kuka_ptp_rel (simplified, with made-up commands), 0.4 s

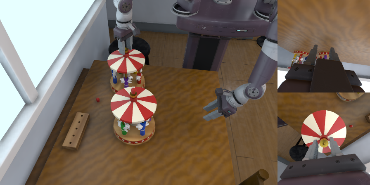R joints 57 16 34 111 0 18 66, 227 -448 231, 0 0 -100, 84 -54 0, 39. L joints -15 58 35 69 76 36 31, 446 -48 86, -4 -58 -81, 100 -7 0, 42. Torso joints 815. Base. Camera 1054 -267 829, -68 -10 -73, -14 99 0

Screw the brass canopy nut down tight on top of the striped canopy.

R: PTP_REL {A1 0.35, A2 -0.12, A3 0.28, A4 -0.29, A5 1.36, A6 0.22, A7 -48.20}
